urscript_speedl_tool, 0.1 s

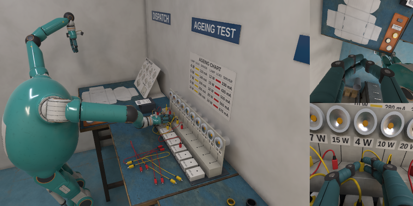R 91 742 1256, 94 1 33, 33 -14 -93, 5, tips 0 -11 144, 12 11 146, -12 12 146. L -617 357 1641, 0 100 0, 54 0 -84, 0, tips 0 6 145, 12 -3 146, -12 -3 146. Base. Camera 824, -2 45 89, 100 3 0

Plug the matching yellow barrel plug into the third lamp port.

speedl(in_tool([0.000, 0.000, 0.000, 0.00, 0.00, 0.00]), a=5) # right
rq_move(255) # right
set_thumb([0.000, -0.080, 0.025]) # right
set_index([0.000, 0.069, 0.019]) # right
set_middle([0.000, 0.070, 0.015]) # right
speedl(in_tool([0.000, 0.000, 0.000, 0.00, 0.00, 0.00]), a=5) # left
rq_move(254) # left
set_thumb([0.000, 0.000, 0.000]) # left
set_index([0.000, 0.000, 0.000]) # left
set_middle([0.000, 0.000, 0.000]) # left
set_base([0.000, 0.000, 0.00])
